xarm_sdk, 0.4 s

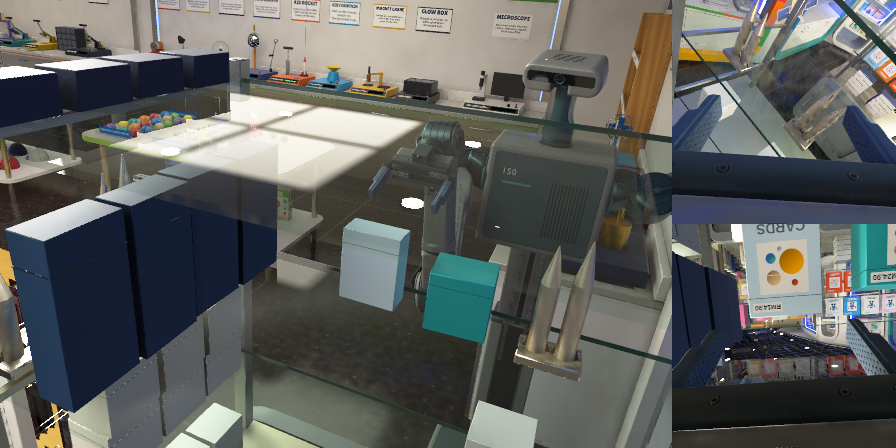R 621 -207 147, 94 -4 -34, 4 100 -2, 110. L 504 694 274, 81 47 -36, 59 -69 42, 110. Camera 1505 61 486, -84 -38 -40, -43 90 5
right.set_servo_cartesian([620.6, -207.3, 146.5, -177.2, 69.9, -179.6])
right.set_gripper_position(847)
left.set_servo_cartesian([503.9, 694.1, 274.0, 130.5, -56.1, 84.8])
left.set_gripper_position(850)

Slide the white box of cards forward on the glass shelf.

right.set_servo_cartesian([620.3, -206.0, 146.9, -177.3, 69.9, -179.7])
left.set_servo_cartesian([503.5, 695.4, 273.6, 130.3, -56.1, 85.0])
